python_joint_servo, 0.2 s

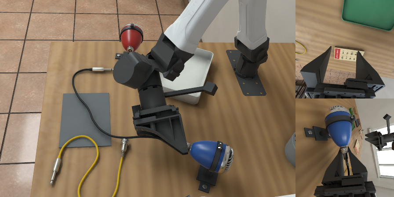R joints 26 23 123 -8 26 59, 319 13 76, -12 94 -33, 19 35 92, 18. L joints 0 26 75 80 89 1, 398 294 112, -2 -2 -100, -2 100 -2, 75. Camera 493 394 663, -14 -66 -74, -99 11 9
right.servo_j([0.450, 0.401, 2.150, -0.139, 0.461, 1.023])
right.gripper.move(0.018)
left.servo_j([0.004, 0.446, 1.315, 1.398, 1.546, 0.019])
left.gripper.move(0.075)

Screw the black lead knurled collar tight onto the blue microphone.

right.servo_j([0.477, 0.398, 1.954, 0.362, 0.620, 0.898])
right.gripper.move(0.014)
